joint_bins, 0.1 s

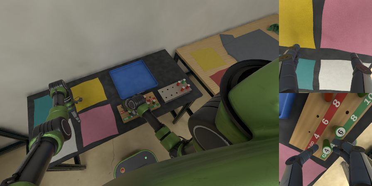R joints -12 -10 102 19 -56 147, 445 -118 67, 0 -2 -100, -79 -62 1, 36, tips 0 -27 145, 12 26 147, -12 26 146. L joints 0 39 37 0 -116 0, 600 221 85, 0 0 -100, -100 0 0, 126, tips 0 75 145, 12 -74 147, -12 -74 147. Torso joints 816. Base. Camera 95 -29 945, 45 -22 -86, -43 -90 0

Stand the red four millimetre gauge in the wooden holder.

128 128 132 127 124 130 73 128 128 128 128 128 128 128 128 128 128 128 128 128 128 128 255 128 128 128 128 128 128 128 128 128 128 128 128 128
